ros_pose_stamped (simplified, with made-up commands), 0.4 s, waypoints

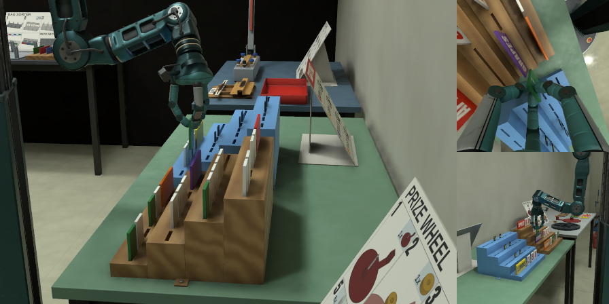R 350 -145 186, -1 -4 -100, -17 98 -4, 9, tips 0 -14 152, 10 6 151, -11 6 153. Base. Camera 143 -1437 519, 21 93 -30, 97 -22 -1
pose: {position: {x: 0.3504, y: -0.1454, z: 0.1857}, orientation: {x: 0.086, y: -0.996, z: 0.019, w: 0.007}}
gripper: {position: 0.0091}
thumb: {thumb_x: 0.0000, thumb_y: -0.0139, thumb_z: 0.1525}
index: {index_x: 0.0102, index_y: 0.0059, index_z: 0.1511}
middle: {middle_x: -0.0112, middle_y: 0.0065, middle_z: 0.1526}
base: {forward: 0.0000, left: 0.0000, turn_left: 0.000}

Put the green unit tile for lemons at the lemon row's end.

pose: {position: {x: 0.3402, y: -0.0441, z: 0.1229}, orientation: {x: 0.089, y: -0.996, z: 0.003, w: 0.002}}
gripper: {position: 0.0000}
thumb: {thumb_x: 0.0000, thumb_y: -0.0107, thumb_z: 0.1512}
index: {index_x: 0.0030, index_y: 0.0023, index_z: 0.1475}
middle: {middle_x: -0.0058, middle_y: 0.0034, middle_z: 0.1500}
